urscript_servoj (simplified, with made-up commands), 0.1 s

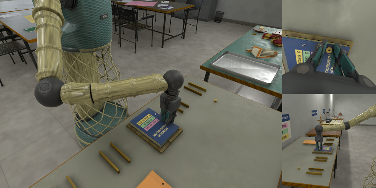R joints 48 39 123 94 59 94 152, 762 -214 55, 0 1 -100, 95 -30 0, 23. Torso joints 748. Base. Camera 964 -765 653, -43 66 -61, 84 55 0
servoj([0.8349, 0.6874, 2.1399, 1.6442, 1.0308, 1.6445, 2.6501])
rq_move(202)
set_torso([0.748])
set_base([0.000, 0.000, 0.0000])

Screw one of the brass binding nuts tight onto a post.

servoj([0.8819, 0.7070, 2.0708, 1.6422, 1.0720, 1.6087, 2.2074])
rq_move(189)
set_base([0.000, 0.000, -0.0003])
